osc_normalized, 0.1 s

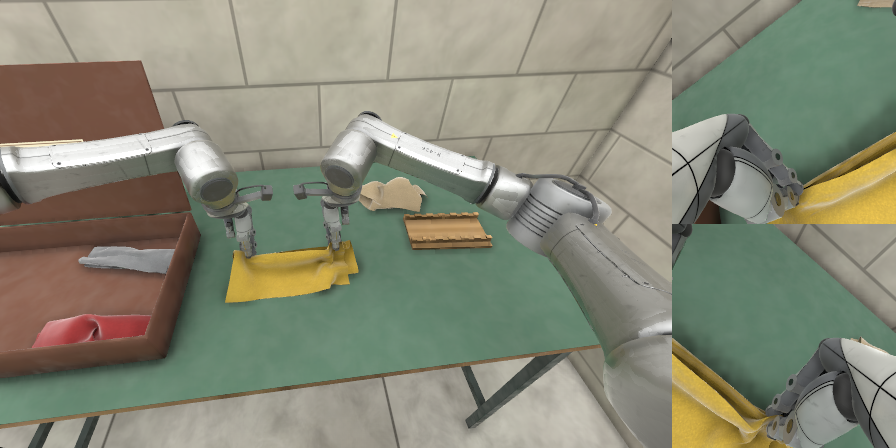R 596 -62 878, -32 -3 -95, 95 8 -32, 0, tips 16 38 135, 26 51 134, 7 51 135, -11 47 60. L 590 132 878, -32 -2 -95, -94 -7 32, 0, tips 18 -45 133, 27 -50 134, 6 -53 135, -11 -47 60. Base. Camera 135 -10 1372, 72 -9 -69, -12 -99 0

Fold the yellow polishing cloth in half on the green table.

[0.054, 0.000, -0.023, -0.005, 0.029, 0.000, 1.00, 0.000, 0.000, 0.000, 0.000, 0.000, 0.000, 0.000, 0.000, 0.000, 0.000, 0.000, 0.000, 0.050, 0.002, -0.030, -0.002, 0.030, 0.000, 1.00, 0.000, 0.000, 0.000, 0.000, 0.000, 0.000, 0.000, 0.000, 0.000, 0.000, 0.000, 0.000, 0.000, 0.000, 0.000]
